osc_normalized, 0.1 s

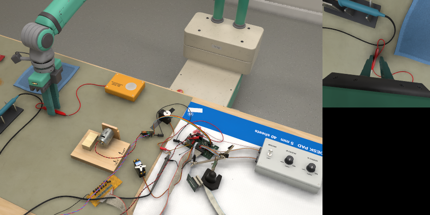R 835 -269 15, 13 3 -99, -98 -17 -13, 26. Camera 1425 413 912, -61 -29 -74, -42 91 0

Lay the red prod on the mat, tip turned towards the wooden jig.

[0.000, 0.000, 0.000, 0.000, 0.000, 0.000, 0.60]
